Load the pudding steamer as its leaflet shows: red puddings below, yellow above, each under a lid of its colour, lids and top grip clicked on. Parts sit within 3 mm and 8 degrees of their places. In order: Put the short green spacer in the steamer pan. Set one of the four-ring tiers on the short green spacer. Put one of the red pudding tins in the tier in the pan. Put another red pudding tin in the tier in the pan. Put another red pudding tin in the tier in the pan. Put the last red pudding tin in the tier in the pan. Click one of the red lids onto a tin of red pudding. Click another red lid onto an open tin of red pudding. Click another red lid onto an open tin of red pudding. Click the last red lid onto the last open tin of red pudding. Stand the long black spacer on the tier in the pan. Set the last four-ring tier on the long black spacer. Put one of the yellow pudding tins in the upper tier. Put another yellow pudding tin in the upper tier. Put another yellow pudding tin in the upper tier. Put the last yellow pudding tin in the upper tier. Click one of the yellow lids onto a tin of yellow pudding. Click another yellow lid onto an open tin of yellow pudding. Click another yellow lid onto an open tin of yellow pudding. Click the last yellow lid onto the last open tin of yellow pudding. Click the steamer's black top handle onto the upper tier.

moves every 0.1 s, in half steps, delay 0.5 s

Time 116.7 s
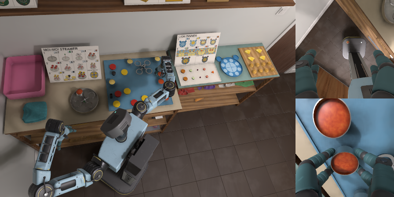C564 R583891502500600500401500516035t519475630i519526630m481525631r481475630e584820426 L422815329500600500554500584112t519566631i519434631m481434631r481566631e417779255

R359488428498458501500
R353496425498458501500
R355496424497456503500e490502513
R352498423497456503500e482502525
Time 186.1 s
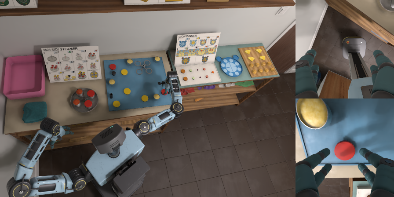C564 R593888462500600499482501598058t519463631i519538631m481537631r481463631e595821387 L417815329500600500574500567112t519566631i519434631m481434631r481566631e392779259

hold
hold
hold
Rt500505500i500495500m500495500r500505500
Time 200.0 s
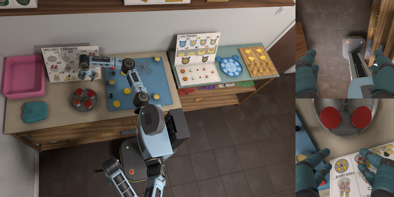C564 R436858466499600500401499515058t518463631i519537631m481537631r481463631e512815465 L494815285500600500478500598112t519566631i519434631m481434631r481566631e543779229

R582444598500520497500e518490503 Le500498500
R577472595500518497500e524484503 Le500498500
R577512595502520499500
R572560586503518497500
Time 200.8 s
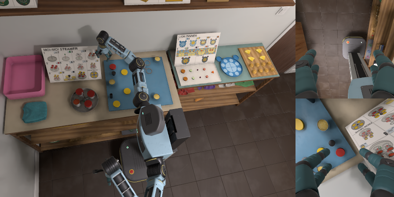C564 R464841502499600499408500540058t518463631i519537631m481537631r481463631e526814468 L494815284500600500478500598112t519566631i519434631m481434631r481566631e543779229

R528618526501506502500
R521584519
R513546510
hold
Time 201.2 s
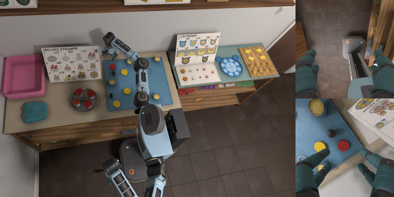C564 R472861513500600500411501546058t518463631i519537631m481537631r481463631e533816468 L494815285500600500478500598112t519566631i519434631m481434631r481566631e543779229

hold
hold
hold
R502524499
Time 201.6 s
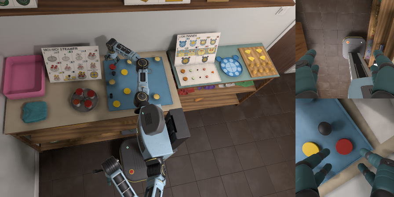C564 R475878516500600500413500549058t518463631i519537631m481537631r481463631e535817468 L494815285500600500478500598112t519566631i519434631m481434631r481566631e543779229

R503552497
R503570497
R504568499
R502556499
R502544499
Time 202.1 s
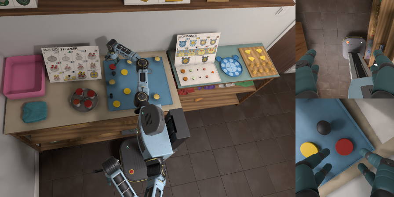C564 R475878516500600500413500549058t518463631i519537631m481537631r481463631e535817468 L494815284500600500478500598112t519566631i519434631m481434631r481566631e543779229

R503530497
R503520497
R502510499
hold
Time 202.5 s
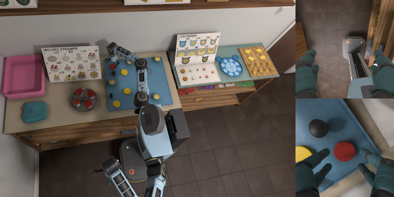C564 R476890516500600500413500549058t518463631i519537631m481537631r481463631e533819468 L494815285500600500478500598112t519566631i519434631m481434631r481566631e543779229

hold
hold
Rt500505500i500495500m500495500r500505500
hold
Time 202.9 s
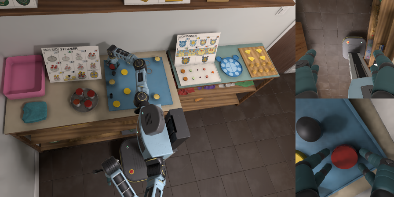C564 R476896516500600500413500549058t518463631i519537631m481537631r481463631e531819468 L494815284500600500478500598112t519566631i519434631m481434631r481566631e543779229

Rt500505500i500495500m500495500r500505500
Rt500505500i500495500m500495500r500505500
Rt500504499i500494499m500494499r500506499
Rt500513497i500481496m500481496r500519495
R503494497t500520494i500469490m500470490r500530490
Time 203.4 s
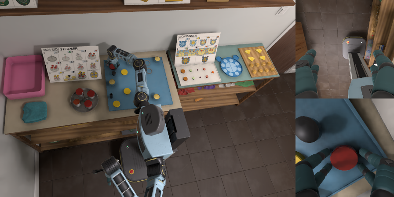C564 R475896516500600500413500549052t518466631i519535631m481534631r481466631e531819468 L494815284500600500478500598112t519566631i519434631m481434631r481566631e543779229

R498466491e511502501
R494432487500502500500t500515496i500476493m500477493r500523493e523500499
R488390479t500511497i500481495m500482495r500518495
R487362475t500509499i500485497m500485497r500514497
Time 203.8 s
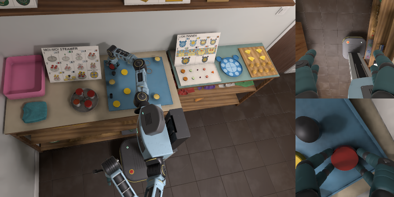C564 R475896516500600500413500549044t518470631i519531630m481530631r481470631e531819468 L494815284500600500478500598112t519566631i519434631m481434631r481566631e543779229

R484346469500502500500t499507499i500487497m500488497r500512497
R484342469500504500500t499506499i500489498m500490498r500510498
R483340467t499505499i500490498m500491498r500509498
R478348461499504498500
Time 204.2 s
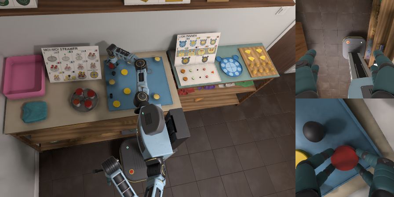C564 R474887515500600500413500549042t519471630i519529630m481529631r481472630e534819468 L494815285500600500478500598112t519566631i519434631m481434631r481566631e543779229

R462380433499506498500
R443422404499510498500t500507499i500489498m500490498r500511498
R427464379499512498500i500488498m500489498
R419494367499514498500r500512498
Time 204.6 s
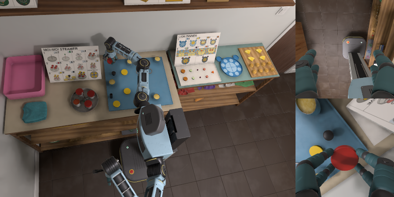C564 R471860510499600501414499551043t519470630i519530631m481529631r481471631e536816468 L494815284500600500478500598112t519566631i519434631m481434631r481566631e543779229

R417510361499514498500
R417516358499514498500i500489498r500511498
R417518358498514501500
R416518359498514501500
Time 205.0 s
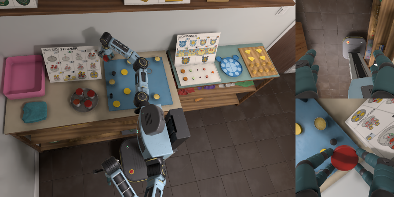C564 R463844496499600501416499555043t519470630i519530631m481529631r481471631e530814468 L494815284500600500478500598112t519566631i519434631m481434631r481566631e543779229

R416518359498514501500t499506499m500491498r500510498
R416518357498514501500i500490498
R416518357498514501500
R416518357498514501500e402498449
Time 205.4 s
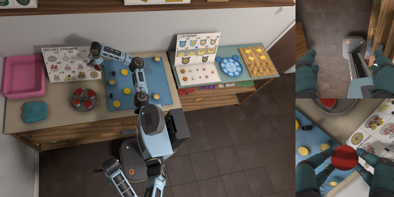C564 R448846473501600501421500562043t519470630i519530631m481529631r481471631e521814467 L494815285500600500478500598112t519566631i519434631m481434631r481566631e543779229

R417518358498514501500t500506499i501489498m501490498e400496440
R418516362498514501500e404492432
R428514377498512501500
R442510400500510503500
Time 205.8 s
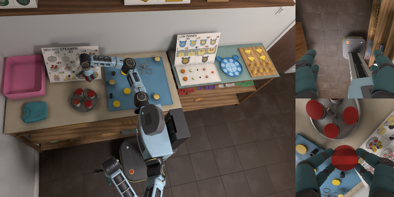C564 R433849449500600501427499568043t518470630i519530631m481529631r481471631e506814462 L494815284500600500478500598112t519566631i519434631m481434631r481566631e543779229

R464506436
hold
hold
R503500497498500501500
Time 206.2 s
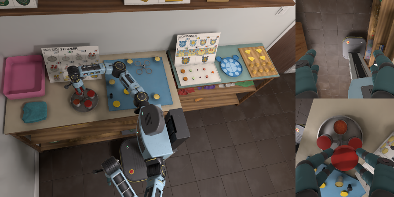C564 R419853426501600501433500574043t519470630i519530631m481529631r481471631e489813451 L494815284500600500478500598112t519566631i519434631m481434631r481566631e543779229

hold
R502502499t500508499i501486497m501487497r501513497
R503518500t500514497i501477493m501477494r501523494
R503540503t500518495i501472490m501473491r501527491
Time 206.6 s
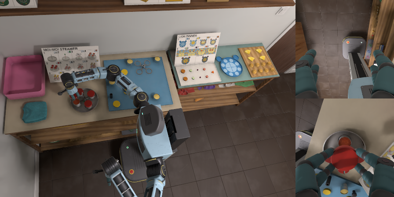C564 R414853418500600501435499576043t519470630i519530631m481529631r481471631e484813446 L494815284500600500478500598112t519566631i519434631m481434631r481566631e543779229

R504570502m501474491r501527491
R501590502t499516496i501474492m501475492r501525492
R503596500t499515496i501476492m501476492r501524492
R503588500t499514497i501476493m501477493r501523493
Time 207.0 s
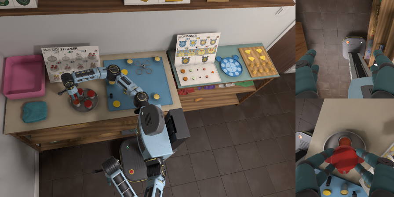C564 R414854418500600500435500576042t519471631i519529631m481529631r481471631e484813446 L494815284500600500478500598112t519566631i519434631m481434631r481566631e543779229

R504568499i501477493m501478493r501523493
R503548500i501477493m501478493r501522493
R502526499t499514497i501477493m501478493r501522493
hold
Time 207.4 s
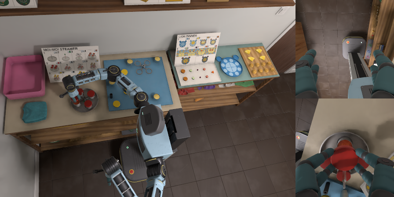C564 R414868418500600500435500576041t519471630i519529630m481528631r481471631e485818447 L494815284500600500478500598112t519566631i519434631m481434631r481566631e543779229

Ri501478494m501479494r501522494
Ri501478494m501479494r501522494
Ri501478494m501479494r501522494
R503498500i501478494m501479494r501522494
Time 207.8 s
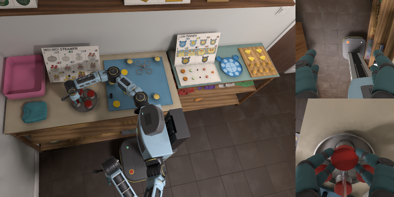C564 R414878418500600500435500576041t519471630i519529630m481528631r481471631e485821447 L494815284500600500478500598112t519566631i519434631m481434631r481566631e543779229

R503500500t499513497i501478494m501479494r501522494
R503504500i501478494m501479494r501522494
R503508500i501478494m501479494r501522494
R502512499i501478493m501479493r501522493
R502514499t499514497i501477493m501478493r501522493
R502514499i501477493m501478493r501522493
R503514500i501477493m501478493r501522493
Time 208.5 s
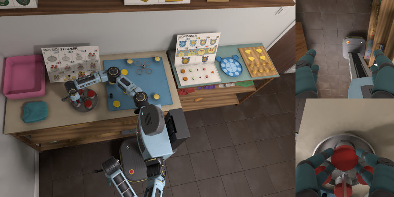C564 R414879418500600500435500576042t519471630i519529630m481528631r481471631e485821448 L494815284500600500478500598112t519566631i519434631m481434631r481566631e543779229

R503514500i501477493m502478493r502522493
Ri502477493m502478493r502522494
R503508500i502477493m502478493r502522494
Ri502477493m502478493r502522494
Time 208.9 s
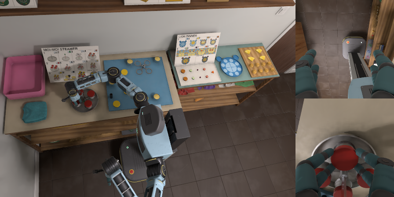C564 R414882418500600500435500576042t519471630i519529630m481528631r481471631e485822447 L494815284500600500478500598112t519566631i519434631m481434631r481566631e543779229

Ri502477493m502478494r502522494
Ri502477493m502478494r502522494
Ri502477492m502478493r502523493
Ri502477492m502478493r502523493
